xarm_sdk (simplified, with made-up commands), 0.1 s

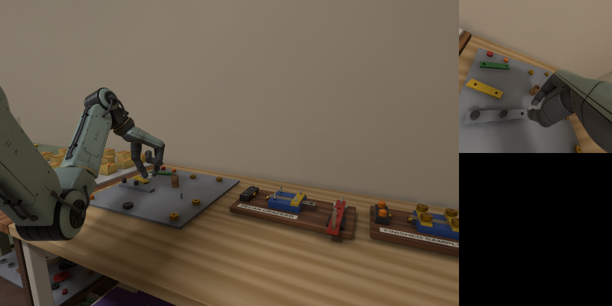R 640 185 79, 0 0 -100, 85 -52 0, 1, tips 20 42 148, 21 71 150, 9 54 77, -14 51 68. Base. Camera -17 -432 362, 87 43 -24, 44 -90 0
arm.set_servo_cartesian([639.9, 184.6, 79.2, 179.8, 0.0, 58.7])
arm.set_gripper_position(10)
arm.move_thumb(19.6, 42.1, 148.2)
arm.move_index(21.4, 71.5, 149.7)
arm.move_middle(8.5, 53.5, 76.7)
arm.move_ring(-13.5, 50.5, 68.0)
base.move(0.0, 0.0, 0.0)

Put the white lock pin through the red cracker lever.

arm.set_servo_cartesian([642.3, 148.6, 92.1, 180.3, 0.1, 55.2])
arm.set_gripper_position(0)
arm.move_thumb(21.2, 53.5, 144.9)
arm.move_index(23.3, 59.7, 145.7)
arm.move_middle(8.5, 53.6, 76.5)
arm.move_ring(-13.5, 50.6, 67.9)
